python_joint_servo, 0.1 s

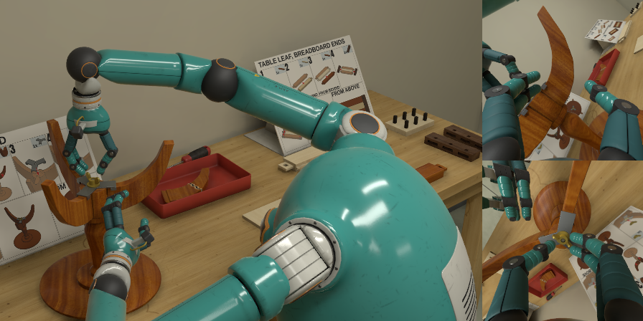R joints 125 28 -75 47 102 -102 32, 587 -7 309, 1 0 -100, 96 29 1, 21, tips 0 -19 145, 12 19 147, -12 19 147. L joints 61 62 -60 112 -142 -24 -119, 485 7 231, 28 -94 20, -46 -32 -83, 68, tips 0 43 145, 12 -42 147, -12 -42 147. Torso joints 436. Base. Camera -270 1295 1122, 32 -83 -46, -93 -37 1
right.servo_j([2.187, 0.481, -1.309, 0.826, 1.781, -1.783, 0.554])
right.gripper.move(0.021)
right.move_thumb(0.000, -0.019, 0.145)
right.move_index(0.012, 0.019, 0.147)
right.move_middle(-0.012, 0.019, 0.147)
left.servo_j([1.066, 1.085, -1.049, 1.951, -2.487, -0.413, -2.083])
left.gripper.move(0.068)
left.move_thumb(0.000, 0.043, 0.145)
left.move_index(0.012, -0.042, 0.147)
left.move_middle(-0.012, -0.042, 0.147)
torso.move(0.436)
base.move(0.000, 0.000, 0.000)

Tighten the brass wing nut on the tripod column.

right.servo_j([2.185, 0.475, -1.305, 0.815, 1.778, -1.790, 0.488])
right.move_thumb(0.000, -0.019, 0.146)
right.move_middle(-0.012, 0.018, 0.147)
left.gripper.move(0.069)
